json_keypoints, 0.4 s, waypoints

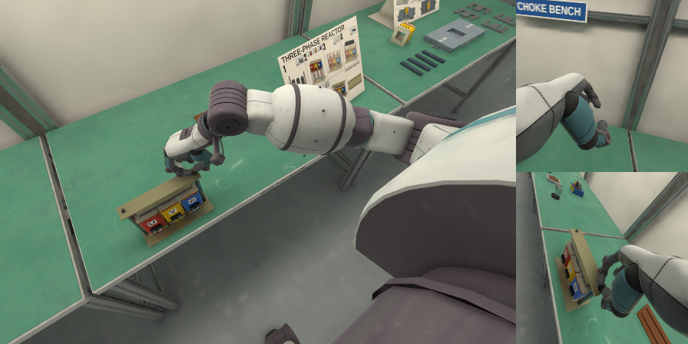R 538 -118 932, 0 0 -100, 72 70 0, 0, tips 15 48 135, 35 68 137, 9 56 86. L 758 480 1144, 52 -52 -67, -84 -44 -32, 18, tips 24 -31 134, 25 -86 135, 8 -54 93. Base. Camera 127 -41 1500, 45 -32 -83, -58 -82 0
{"right": {"points": [538.1, -117.4, 1051.8, 531.1, -124.7, 931.9, 545.4, -110.7, 931.8], "thumb": [14.6, 47.8, 135.1], "index": [35.1, 67.9, 136.6], "middle": [8.7, 55.5, 86.5]}, "left": {"points": [694.8, 543.0, 1225.1, 741.6, 472.1, 1138.3, 773.6, 488.6, 1150.4], "thumb": [24.0, -31.4, 133.6], "index": [25.3, -85.5, 134.7], "middle": [8.4, -54.0, 92.8]}, "base": [0.0, 0.0, 0.000]}

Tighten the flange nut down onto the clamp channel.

{"right": {"points": [537.8, -117.2, 1050.7, 530.9, -124.4, 930.7, 545.3, -110.5, 930.7], "thumb": [20.1, 53.5, 132.9], "index": [32.1, 63.0, 133.6], "middle": [8.7, 55.5, 86.6]}, "left": {"points": [695.2, 543.0, 1225.0, 741.6, 472.0, 1137.9, 774.0, 488.7, 1150.1], "thumb": [24.0, -30.7, 133.5], "index": [25.0, -85.6, 134.7], "middle": [8.4, -54.0, 92.9]}, "base": [0.1, -0.1, 0.000]}
